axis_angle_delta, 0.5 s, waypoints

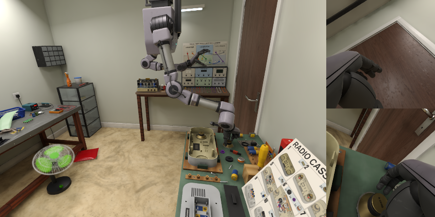R 437 -254 30, 3 5 -100, 50 86 6, 55, tips 15 12 125, 24 82 125, 5 82 126, -11 40 66, -27 38 59. L 311 270 487, 98 -14 -16, -17 -4 -98, 96, tips 15 12 123, 26 -105 124, 5 -106 125, -16 -106 122, -40 -102 103. Base. Camera 234 -1179 590, -20 91 -35, 98 19 -4

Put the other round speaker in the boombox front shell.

right position: 0.0 0.0 -0.1; rotation: -0.84 0.54 -0.02 0.5; gripper: 4.5; thumb: 0.0 0.6 0.0; index: 0.0 -0.5 0.0; middle: 0.0 -0.5 0.0; ring: 0.0 0.1 0.0; little: 0.0 0.0 0.0
left position: 0.0 0.0 0.0; index: 0.0 0.0 0.0; middle: 0.0 0.0 0.0
